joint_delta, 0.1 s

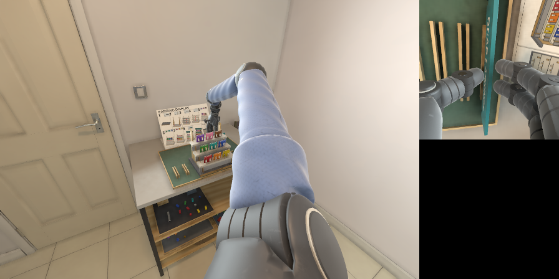R joints -43 116 -6 55 -41 38 122, 612 -1104 75, 15 -10 -98, 81 -56 19, 14, tips 0 -19 176, 15 18 178, -15 17 178. Torso joints 610. Base. Head -62 28. Camera 97 -91 652, 41 -77 -48, -88 -47 0

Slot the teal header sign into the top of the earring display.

R475496516493512497507499t500500500i500500500m500500500 B500500500 E500500
